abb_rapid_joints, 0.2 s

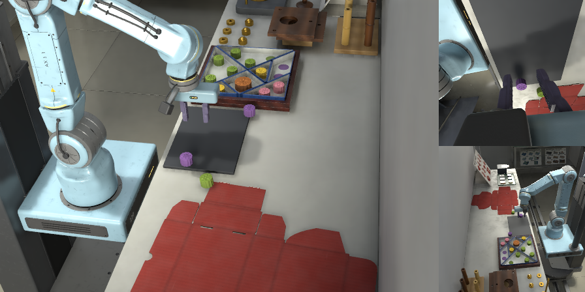R joints 5 -7 9 127 -18 70 -106, 347 24 86, 0 0 -100, 100 0 0, 38. Torso joints 290. Camera 694 -1077 942, -19 75 -64, 98 20 -6
MoveAbsJ [4.8,-7.1,8.6,127.4,-18.0,69.9,-106.4], vmax, fine, tool0;
g_MoveTo 38.2;
Set_torso [289.9];

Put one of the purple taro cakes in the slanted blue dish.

MoveAbsJ [8.7,-7.6,2.0,128.1,-19.2,69.9,-116.1], vmax, fine, tool0;
